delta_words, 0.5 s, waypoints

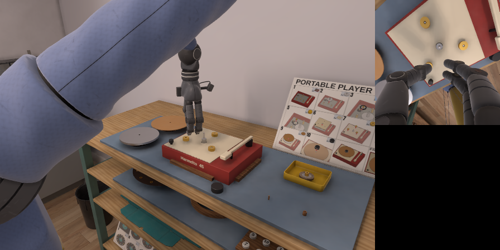R 3 373 873, 0 100 0, 24 0 -97, 25, tips 0 -24 176, 15 24 178, -15 24 178. Base. Camera 506, -1 39 92, 100 3 0

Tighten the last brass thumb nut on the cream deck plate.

R left 17 down 6 away 14 ccw 56 open 1t500500500i500500500m500500500 B500500500
